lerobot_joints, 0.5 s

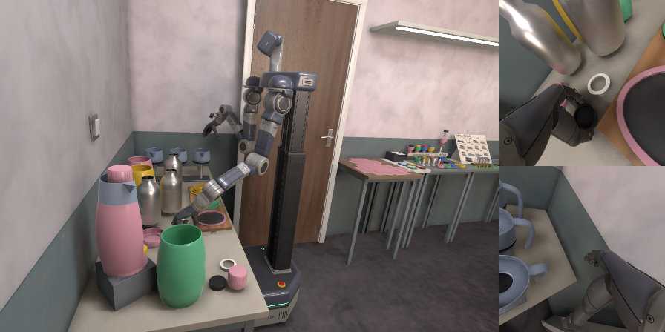R joints 6 4 51 125 0 -91 -5, 289 -469 261, 0 0 -100, 61 -79 0, 96, tips 15 -21 118, 21 113 119, 4 115 121, -12 114 117, -28 110 99. L joints 14 18 26 59 29 -62 -76, 489 342 17, 0 0 -100, -91 42 0, 49, tips 15 -16 124, 24 -80 126, 6 -80 125, -10 -40 62, -21 -40 55. Torso joints 688. Base. Camera 542 1388 635, -27 -92 -29, -96 26 8
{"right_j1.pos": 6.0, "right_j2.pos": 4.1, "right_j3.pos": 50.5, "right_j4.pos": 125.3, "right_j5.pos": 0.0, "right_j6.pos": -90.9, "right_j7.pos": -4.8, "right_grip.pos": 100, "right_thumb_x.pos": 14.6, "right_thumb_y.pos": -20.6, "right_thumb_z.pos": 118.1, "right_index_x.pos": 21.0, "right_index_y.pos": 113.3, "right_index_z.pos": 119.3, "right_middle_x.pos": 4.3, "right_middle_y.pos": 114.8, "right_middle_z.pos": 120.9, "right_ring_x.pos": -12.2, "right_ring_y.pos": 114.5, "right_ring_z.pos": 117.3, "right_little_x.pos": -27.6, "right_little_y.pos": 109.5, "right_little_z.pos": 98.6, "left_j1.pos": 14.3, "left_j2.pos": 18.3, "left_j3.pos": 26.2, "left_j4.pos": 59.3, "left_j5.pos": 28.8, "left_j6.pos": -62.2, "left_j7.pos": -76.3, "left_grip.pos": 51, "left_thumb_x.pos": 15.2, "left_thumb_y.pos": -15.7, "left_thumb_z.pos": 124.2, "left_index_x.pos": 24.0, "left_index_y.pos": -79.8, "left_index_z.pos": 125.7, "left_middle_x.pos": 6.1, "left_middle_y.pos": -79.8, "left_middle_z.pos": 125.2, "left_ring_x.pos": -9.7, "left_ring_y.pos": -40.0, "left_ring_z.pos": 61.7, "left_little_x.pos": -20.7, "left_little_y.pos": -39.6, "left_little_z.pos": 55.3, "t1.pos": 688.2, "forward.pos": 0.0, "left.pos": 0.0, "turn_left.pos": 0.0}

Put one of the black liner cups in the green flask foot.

{"right_j1.pos": 6.0, "right_j2.pos": 4.1, "right_j3.pos": 50.5, "right_j4.pos": 125.3, "right_j5.pos": 0.0, "right_j6.pos": -90.9, "right_j7.pos": -4.8, "right_grip.pos": 100, "right_thumb_x.pos": 14.6, "right_thumb_y.pos": -21.5, "right_thumb_z.pos": 118.2, "right_index_x.pos": 21.1, "right_index_y.pos": 113.3, "right_index_z.pos": 119.2, "right_middle_x.pos": 4.4, "right_middle_y.pos": 114.8, "right_middle_z.pos": 121.0, "right_ring_x.pos": -12.1, "right_ring_y.pos": 114.2, "right_ring_z.pos": 117.2, "right_little_x.pos": -28.2, "right_little_y.pos": 111.7, "right_little_z.pos": 96.8, "left_j1.pos": 14.1, "left_j2.pos": 18.0, "left_j3.pos": 26.1, "left_j4.pos": 61.4, "left_j5.pos": 28.4, "left_j6.pos": -63.6, "left_j7.pos": -75.1, "left_grip.pos": 36, "left_thumb_x.pos": 15.2, "left_thumb_y.pos": -26.7, "left_thumb_z.pos": 123.2, "left_index_x.pos": 23.6, "left_index_y.pos": -73.9, "left_index_z.pos": 125.3, "left_middle_x.pos": 6.1, "left_middle_y.pos": -73.0, "left_middle_z.pos": 124.1, "left_ring_x.pos": -9.6, "left_ring_y.pos": -41.0, "left_ring_z.pos": 57.1, "left_little_x.pos": -20.7, "left_little_y.pos": -39.8, "left_little_z.pos": 52.0, "t1.pos": 688.1, "forward.pos": 0.0, "left.pos": 0.1, "turn_left.pos": 0.0}
